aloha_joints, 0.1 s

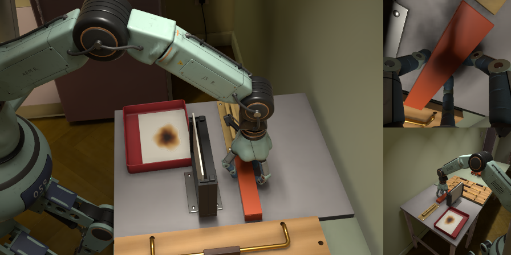R joints -12 42 74 -3 53 -9, 568 132 31, 0 1 -100, 92 38 0, 44, tips 0 -35 146, 23 17 145, -22 16 144. Torso joints 145. Camera 669 -610 970, -22 66 -72, 96 29 -3
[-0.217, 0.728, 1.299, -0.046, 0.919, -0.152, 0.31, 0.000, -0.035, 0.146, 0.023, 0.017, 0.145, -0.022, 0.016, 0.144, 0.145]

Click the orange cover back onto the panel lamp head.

[-0.220, 0.684, 1.292, -0.046, 0.970, -0.152, 0.21, 0.000, -0.013, 0.138, 0.010, -0.001, 0.137, -0.011, 0.001, 0.138, 0.145]
